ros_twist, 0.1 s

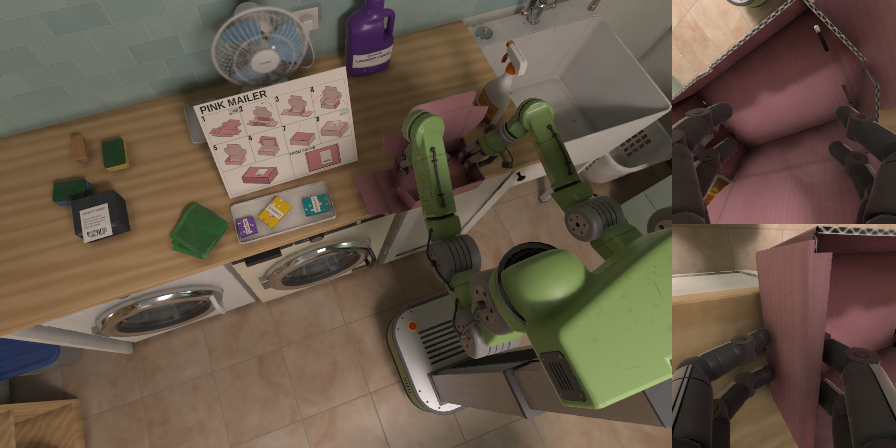R 518 -78 928, 8 44 -90, 2 90 44, 10, tips 19 -18 145, 18 8 143, -18 9 145, -18 -16 145. L 513 88 1001, 5 -28 -96, 56 80 -21, 87, tips 19 51 146, 18 -52 147, -18 -52 147, -18 51 147. Base. Camera 64 549 2021, 34 -14 -93, -34 -94 2

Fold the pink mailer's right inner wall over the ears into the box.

right_twist: {linear: {x: 0.000, y: 0.000, z: 0.000}, angular: {x: 0.00, y: 0.00, z: 0.00}}
right_gripper: {position: 0.000}
right_thumb: {thumb_x: 0.000, thumb_y: 0.000, thumb_z: 0.000}
right_index: {index_x: 0.000, index_y: 0.000, index_z: 0.000}
right_middle: {middle_x: 0.000, middle_y: 0.000, middle_z: 0.000}
right_ring: {ring_x: 0.000, ring_y: 0.000, ring_z: 0.000}
left_twist: {linear: {x: -0.001, y: -0.059, z: 0.001}, angular: {x: -0.31, y: -0.18, z: -0.57}}
left_gripper: {position: 0.088}
left_thumb: {thumb_x: 0.000, thumb_y: 0.000, thumb_z: 0.000}
left_index: {index_x: 0.000, index_y: 0.000, index_z: 0.000}
left_middle: {middle_x: 0.000, middle_y: 0.000, middle_z: 0.000}
left_ring: {ring_x: 0.000, ring_y: 0.000, ring_z: 0.000}
cmd_vel: {linear: {x: 0.000, y: 0.000}, angular: {z: 0.00}}
